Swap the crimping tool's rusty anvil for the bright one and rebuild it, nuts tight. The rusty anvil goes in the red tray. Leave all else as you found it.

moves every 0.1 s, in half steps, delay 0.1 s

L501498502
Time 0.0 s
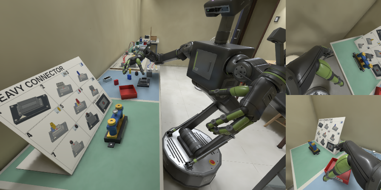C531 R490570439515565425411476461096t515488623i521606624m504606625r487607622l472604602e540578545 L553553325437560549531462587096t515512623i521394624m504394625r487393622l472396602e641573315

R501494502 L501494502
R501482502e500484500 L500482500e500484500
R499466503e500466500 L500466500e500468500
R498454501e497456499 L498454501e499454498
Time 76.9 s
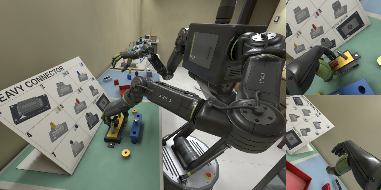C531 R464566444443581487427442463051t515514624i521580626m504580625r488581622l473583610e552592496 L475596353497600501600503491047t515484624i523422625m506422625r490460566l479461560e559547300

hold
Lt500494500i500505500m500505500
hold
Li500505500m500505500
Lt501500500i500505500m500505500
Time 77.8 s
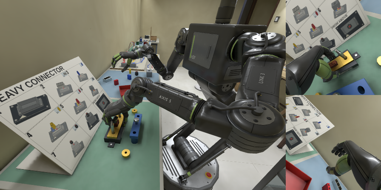C531 R464566444443581487427442463051t515514624i521580626m504580625r488581622l473583610e552592496 L475596353497600501600503491040t515482625i523428625m506428625r490460565l478461559e559547300

Li498518495r500500497l501499497
Lt504459486i498519495m500519494r500500497l501499497
Lm500518494
Lr500500497l500500498
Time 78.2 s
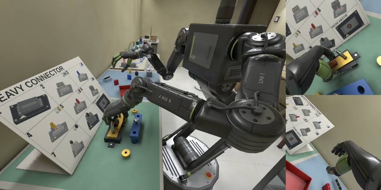C531 R464566444443581487427442463051t515514624i521580626m504580625r488581622l473583610e552592496 L475596353498600501600502491038t515482625i523429625m507429625r490460561l479460555e558547300

hold
Rt500499500i500502500m500499500 Lt504458485r500499497l500500498
Rt500494501i499508501m500490497r500494498l500498500
Rt500485501i497517501m501471480r500477488l502483498
Rt500479499i495521498m502466460r502461465l505465484 Lr499499498l500499499
Rt500481498i495516497m501478461r503468452l506461463
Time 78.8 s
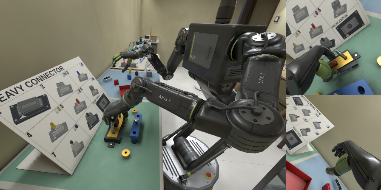C531 R464566444443581487427442463056t515507625i520590627m504566619r487571618l473577610e552592496 L475596353498600501600502492038t515482625i523429625m507429625r490459558l479460553e558547300

Rm501492475r502485460l503476458
Rm501499488l502492471 Lr500498499l500499499
Rm501499494
Rm500500496r500500498l501500497
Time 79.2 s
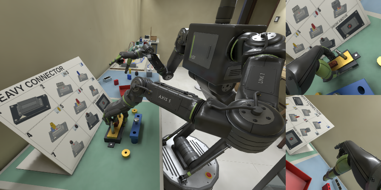C531 R464566444443581487427442463071t515488623i515605624m506544578r490540568l478539566e552592496 L475596353498600501600502492038t515482625i523429625m507429625r490458556l478459552e558547300

Rl500500498
hold
Rl500500498
R502486499 L502498499
R501464497501502502500l501500498 L502492499497500502500
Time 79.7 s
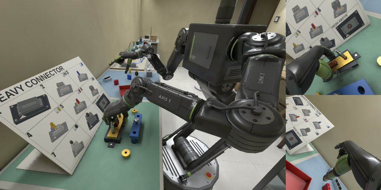C531 R464566444443581487427442463072t515488623i515606624m506544574r490540566l479538562e552592496 L475596353498600501600502492038t515482625i523429625m507429625r490457556l478458551e558547300

R501450497503500501500e450478512 L502484499495500503500
R503448494504496500500l500501499e441462533 L502472499
R507458475507488496500t500515502i500484502e433448544 L503460501t504464486i498519494m498519492
R513478445511478491500t500517502i500482502e423436543 L502450499
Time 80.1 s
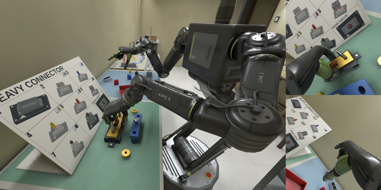C531 R464557444443581488428443461072t515488623i515606624m506544574r490540566l479539560e542587499 L475594353497600499600502492034t515478624i524429625m507429625r490457556l478458551e558546300

R517492419517472490500t500514501i500485501e414428530 L500442500
R520498404520472491500t500509500i500489500e411430504 L500436500
R522500396518472492500t500509500i500489500e410434479 L501434497500502500500
R521502394517474493500t500511500i500489500e417440462 L503436494500504500500
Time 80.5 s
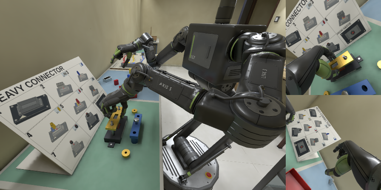C531 R468555428450586489433453442044t515506625i515586626m506544574r490540566l479539560e524573504 L475583353497600499600503491034t514478624i523429625m506429625r490457556l478458551e557541299

R522502391517474493500t500510500i500495500e421440450 L506436474498508501500m500517494
R524502392518474495500t500498500e426438443 L514440448500520500500
R524506392517474497500t501506499i501489498m500500499r500501499l500500499e435438438 L521458424500526500500
R526508391517472497500t500502500i500497500m501500500r500501500l501500500e441434432 L527488409500528500500
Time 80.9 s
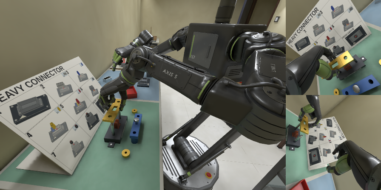C531 R472556406456590492444466425029t515516625i515577626m506544574r490540566l479539560e507559494 L476571347497600498598503483034t515478624i523429625m506429625r490457556l478458551e560534295

R524506392517472497500t500505499m500500501e448430428 L528516406500528500500
R524510392518474499500m500500501e454426423 L527538409500526500500
R524512395516474500500t500501500e466434416 L526550416500522500500
R524516395517472502500e476436413 L524558420500520500500
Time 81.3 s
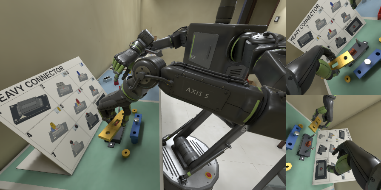C531 R477559382458591498459479411024t515519624i515573626m506543575r490541566l479539560e495544478 L482573327496600500593503463034t515478624i523429625m506429625r490457556l478458551e574533288

R525522397517472502500e485434408 L522552428498516501500
R524530399518470504500e494440404 L519538439498512501500
R520542413516470505500e502452418 L516522459498508501500
R512554440515474506500e506468437 L507506484498504501500
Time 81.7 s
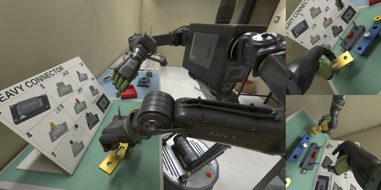C531 R482565360456590503478492403024t515519625i515574626m506543575r490541566l479539560e492529458 L487585311496600500588504452034t515478624i523429625m506429625r490457556l478458551e582536286

R506562469509482504500e506496462 L502496499
R503564489
R501548497
R501524502500498500500
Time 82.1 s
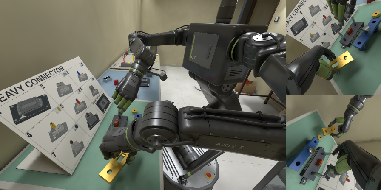C531 R483578352453588504491500400024t515519625i515574626m506543575r490541566l479539560e493527449 L487586309496600500587504450034t515478624i523429625m506429625r490457556l478458551e583536286

hold
hold
hold
L502494503
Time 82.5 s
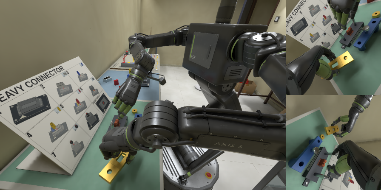C531 R483581352453588504492500400024t515519625i515574626m506543575r490541566l479539560e493529449 L488586309496600500587504450034t515478624i523429625m506429625r490457556l478458551e583536286

R502498503
R503496505 L501494506
hold
hold
hold
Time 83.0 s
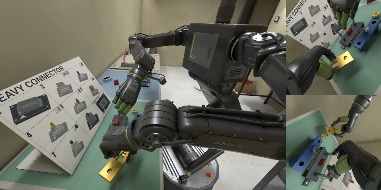C531 R483581352453588504492500400024t515519625i515574626m506543575r490541566l479539560e493529449 L488586309496600500587504450034t515478624i523429625m506429625r490457556l478458551e583536286

R494522506500502500500
R486546508e501506497
R480556509e502508495
R479550507
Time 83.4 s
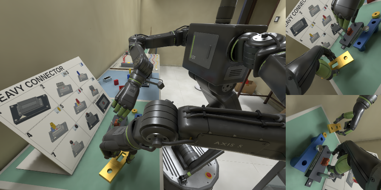C531 R480587353453588505491501400024t515519625i515574626m506543575r490541566l479539560e493530449 L488586309496600500587503450034t515478624i523429625m506429625r490457556l478458551e583537286

R482540505
R487528505500502500500
R493514504
hold
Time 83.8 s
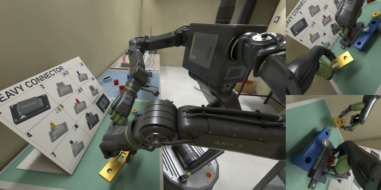C531 R477596353454589505490501401024t515519625i515574626m506543575r490541566l479539560e494534449 L487586309496600500587504450034t515478624i523429625m506429625r490457556l478458551e583537286

hold
Rt500506500i500494500
hold
Rt500505500i500494500
Rt500505500i500493500 Lt503464486i498518495m499518492
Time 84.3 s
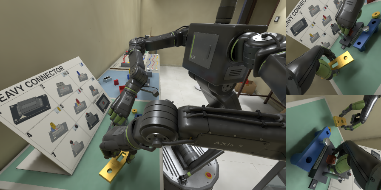C531 R476596353454588505490501400018t515523625i515569626m506543575r490541566l479539560e494534449 L488586309496600500587504450034t515478624i523429625m506429625r490457556l478458551e583537286

Rt500505500i500498500
Rt500504499i501494498m500500499
Rt501514496i502484495m500500497r500500498l500500498
Rt502522492i504476491r500500497
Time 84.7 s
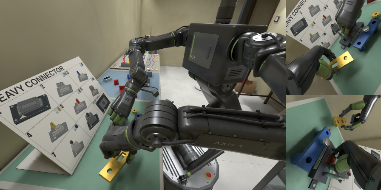C531 R476596353454588505490501400015t515526625i515567626m506543575r490541566l479539560e494534449 L488586309496600500587504450034t515478624i523429625m506429625r490457556l478458551e583537286

R503494501t502525491i504474490m500500497l500500497
R505474502i504474490m500500497r500500497
R511452503m500500497r500500497l501500498
R525446511m500500497r500500497l501500498
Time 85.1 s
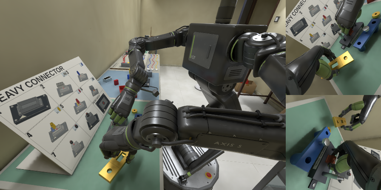C531 R477594353454588505490501401013t516527624i516566625m506544571r490540563l479539557e494533449 L487586309496600500587504450034t515478624i523429625m506429625r490457556l478458551e583537286

R541448523m500500497r500500497l500500498
R558452541
R569454558m500500497r500501497l500500498
R571458570
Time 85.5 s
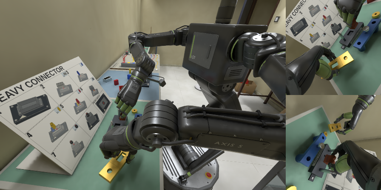C531 R485584358454588505490500400012t515527624i517566626m506544567r490540559l479540554e492527454 L488586309496600500587504450034t515478624i523429625m506429625r490457556l478458551e583536286

R565462578t503524492m500500497l500501498
R553468587m500501498r499501498
R544476595
R527484602m500501499r499501499l500501499
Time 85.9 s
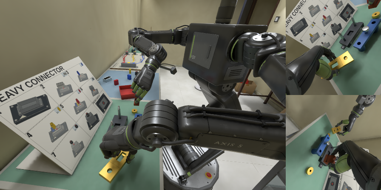C531 R498576375453588505490500400013t515527624i517566626m506544564r490541557l478540552e491522466 L488586309496600500587504450034t515478624i523429625m506429625r490457556l478458551e583537286

R514490607500498500500
R497498609
R483504608
R469510604
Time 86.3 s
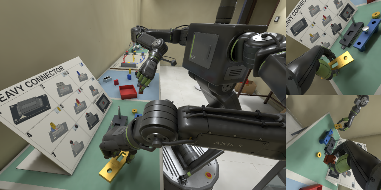C531 R501574397453588504491500400013t516527624i517566626m506545563r490542556l478541551e494521489 L487586309496600500587504450034t515478624i523429625m506429625r490457556l478458551e583537286

R461514598502500499500
R452518594t504524492r500501500 L501494502
R447520585
R449522572
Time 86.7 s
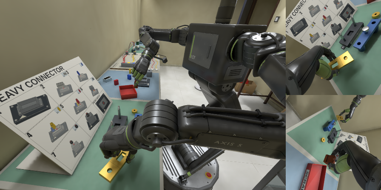C531 R492577418454589504491500400013t516527624i517566626m506545563r490542556l478541551e508521515 L488586309496600500587504450034t515478624i523429625m506429625r490457556l478458551e583537286

R454520558e538486538 Le500500500
R458518547e521462518 Le498502501
R467518535e509462504
R479518523e503478501
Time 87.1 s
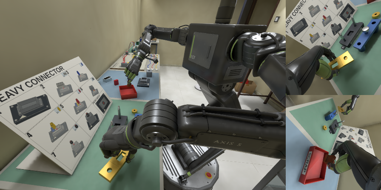C531 R481582431454589504491500400013t517527624i517566625m506545563r490543556l478541551e517518525 L487586309496600500587503450034t515478624i523429625m506429625r490457556l478458551e583537286

R491512512e499492498
hold
hold
hold
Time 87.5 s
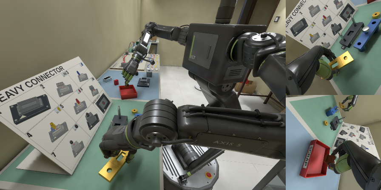C531 R478585434454589504491500400013t517527624i517566625m506545563r490543556l478541551e518515526 L487586309496600500587503450034t515478624i523429625m506429625r490457556l478458551e583537286

hold
hold
R504498500
R503498498
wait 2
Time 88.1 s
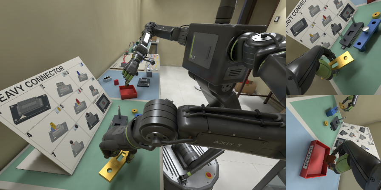C531 R478585434454589504491500400013t517527624i517566625m506545563r490543556l478541551e517515525 L487586309496600500587503450034t515478624i523429625m506429625r490457556l478458551e583537286

R504500503
R511518503
R515536503500502500500
R512542500
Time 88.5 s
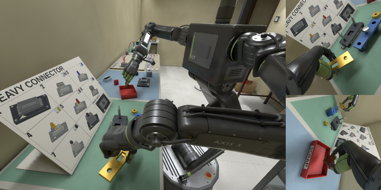C531 R479587434454589504491500400013t517527624i517566625m506545563r490543556l478541551e517516525 L487586309496600500587503450034t515478624i523429625m506429625r490457556l478458551e583537286

R504538500
R503534501
R501528502t502519494i501480493
R501514502t501507499i500493499
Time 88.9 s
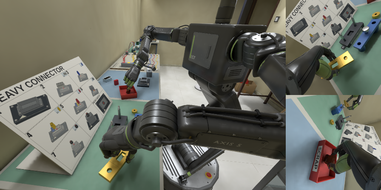C531 R480596434454589505490500401013t517527624i517566625m506545563r490543556l478541551e516521524 L487586309496600500587503450034t515478624i523429625m506429625r490457556l478458551e583537286

Rt500499500i501501500 Lt502464486m500518493
Rt500497500i501503500
Rt500495500i501505500
Rt499494500i499506500m500499505r500499502l500499501
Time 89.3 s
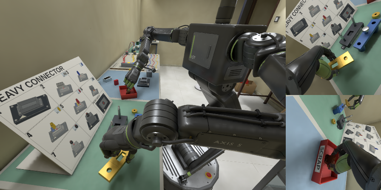C531 R480598434454589505490500400017t517525624i517568626m506545563r490543556l478541551e515522524 L487586309496600500587504450034t513478624i523430625m507429625r490457556l478458551e583537286

Rt499496500i499504500m500499506r500498506l501498506
Ri498502500m500500506r500499504
Rt499500500m500500506l500499502
Rm500500505r500500502l500500502 Lt505464486
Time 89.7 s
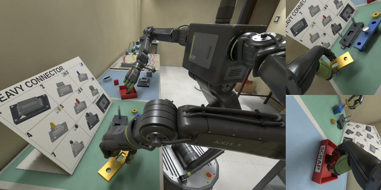C531 R480598434454589505490500400024t516520624i516573626m506544568r490541561l478539556e515522524 L487586309496600500587503450034t513478624i523430625m507429625r490457556l478458551e583537286

Rm500499504
Rl501499502
R503494501m500500501r500500502l501500502
R503480501r500500502
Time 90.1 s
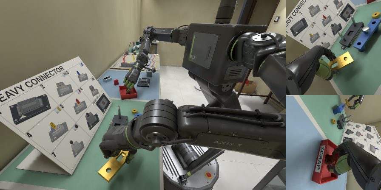C531 R480598434454589505490500400024t516520624i515574626m506543574r490541563l478539558e515522524 L487586309496600500587503450034t513478624i523430625m507429625r490457556l478458551e583537286

R501466502r500500502 Lt506464486
R501460502
R503462501r500499501
R503476501
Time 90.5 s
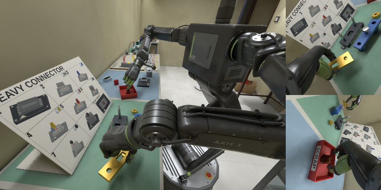C531 R480592434454589505490500400024t516520624i515574626m506543574r490541565l479539559e517519525 L487586309496600500587503450034t514478624i523430625m507429625r490457556l478458551e583537286

hold
R501498502
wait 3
Rt499499500i500501500m500500501
Rt499493501i501509501m499501511
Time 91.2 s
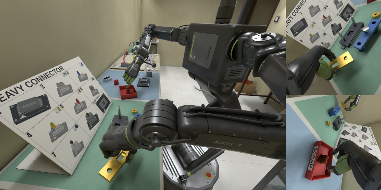C531 R480590434454589505490500400024t516520624i515574626m506544574r490540566l479539559e517518525 L487586309496600500587503450034t514478624i523429625m507429625r490457556l478458551e583537286

Rt499481502i502519501m498511532
Rt500473499i505526499m498539546
Rt501476497i506519498m500559537
Ri506513498m502546517
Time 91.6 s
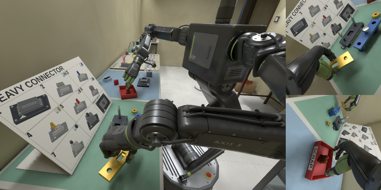C531 R480590434454589505490500400069t515498625i519597626m504566617r490540566l479539559e517518525 L487586309496600500587503450034t514478624i523429625m507429625r490457556l478458551e583537286

Rm502527502
Rm501510499
hold
hold
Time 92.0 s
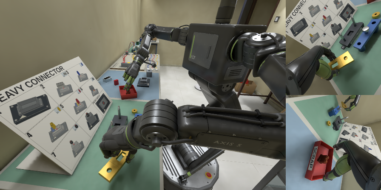C531 R480590434454589505490500400096t515488623i523605625m506605625r490540566l479539559e517518525 L487586309496600500587503450034t514478624i523429625m507429625r490457556l478458551e583537286

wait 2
R478494514498524497500t499510502i500494501m500493501
R456490527498550492500t499517502i500488501m500487501e490500490
R446488535496572489500t500516501m500488500e481500483
R444484536493586488500t500511500i500494499m500489500e474500474
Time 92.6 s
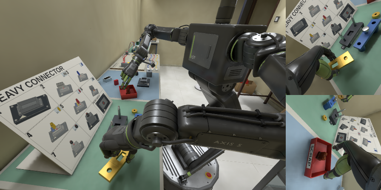C531 R475589437459590512472500404087t515497625i523597627m506599626r490540566l479539559e516518525 L487586309496600500587503450034t514478624i523429625m507429625r490457556l478458551e583537286

R443484537489594488500t500510500i500493499m500489500e468498468 Lt506464487m499519492e497494499
R441482538488596491500t500513500i500491500m500488500
R433482540487594493500t500512500i500490500m500488500
R425488542485594494500t500510500i500489500m500488500
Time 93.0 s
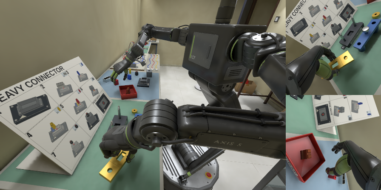C531 R463586445481594527418500443058t515512625i523586626m506585626r490540566l479539559e511518519 L487586309496600500587504450034t516478624i523429625m507430625r490457556l478458551e583536286

R417488544483592498500t500509500i500490500m500487500
R412490547485592502500t500508500i500488500m500494500
R412492547487586505500t500503500i500494500m500494500 Lt502463486
R413496545488582507500i500496499m500499499e464506440
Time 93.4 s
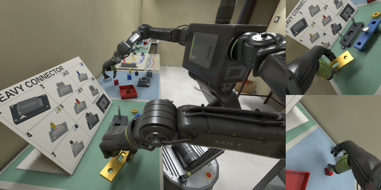C531 R445584454501598521401499510032t515524625i523573626m506570626r490540566l479539559e504519509 L487586309496600500587503450034t517478624i523429625m507430625r490457556l478458551e583536286

R414502544489580509500t501506499i500496499m500494499e464508431
R418508542489578509500t500501500i500499500m500499500
R446518530493560508500t501510497i500495499m500496498r500500499l500500499
R473520517497540506500t500498500i500499500m500501500r500500501l500500501
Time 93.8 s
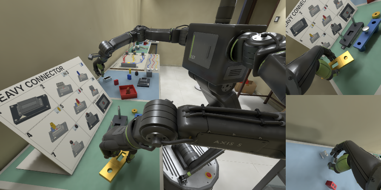C531 R426585463506599510425499566023t515528624i523568625m506566625r490540566l479539559e496521495 L487586309496600500587503450034t516478624i523429625m507430625r490457556l478458551e583536286

R492514509500518504500r500500501l500500501
R498502505499506503500t499495501
hold
R503500501
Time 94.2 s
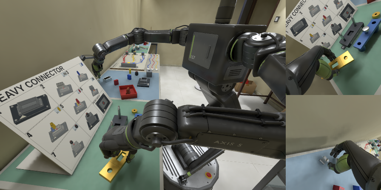C531 R422588465505600507439498579024t515527624i523566625m506567625r490540566l478539560e495523490 L487586309496600500587504450034t516478624i523429625m507430625r490457556l478458551e583536286

R500502500l500500499
R492514498500508500500
R484530500500516500500
R488538500500514500500
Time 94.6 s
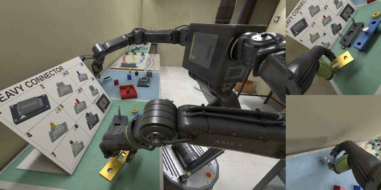C531 R421589465505600507441498581025t515527624i523566625m506567625r490540566l478539560e494524488 L487586309496600500587504450034t516478624i523429625m507430625r490457556l478458551e583536286

R497538502501508502500
R502530503501504502500
R505524504
R505512504
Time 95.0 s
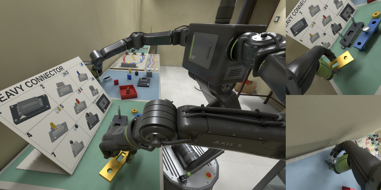C531 R419598464505600507447497585025t515527624i523566625m506567625r490540566l478539559e493529482 L487586309496600500587503450034t516478624i523429625m507430625r490457556l478458551e583536286

hold
hold
R501498502t500505500i500496500m500496500
hold
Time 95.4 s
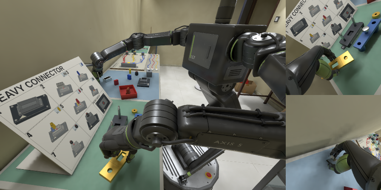C531 R420600465505600507447497585025t515527624i523566625m506567625r490540566l478539559e493530482 L487586309496600500587504450034t516478624i523429625m507430625r490457556l478458551e583536286

Ri500496500m500496500
Rt500504500i500496500m500496500
Rt500504500i500496500m500496500
Rt500504500i500496500m500496500 Lt502464486
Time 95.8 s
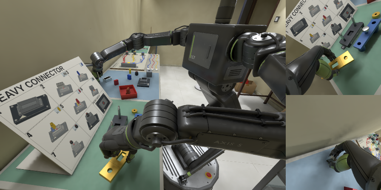C531 R420600465505600507447497585014t515532624i523561625m506561625r490540566l478539559e493530481 L487586309496600500587504450034t516478624i523429625m507430625r490457556l478458551e583536286

Rt500499500i500501500m500496500
Ri500501500m500498500
Rt501511497i499494498m500496498r500500499l501500499
Rt502523492i498488496m500492496r500500497l501500497
